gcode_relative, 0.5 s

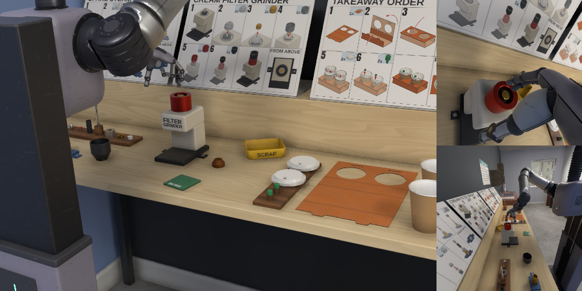R 447 20 220, 8 15 -99, 74 -68 -4, 76, tips 12 -5 104, 20 84 105, 5 84 106, -8 34 55. Base. Camera -827 -889 603, 81 47 -35, 49 -87 -5

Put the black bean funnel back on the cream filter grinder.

G91 G1 X-45.5 Y54.8 Z-45.5 A11.8 B-9.4 C11.8 S76.6
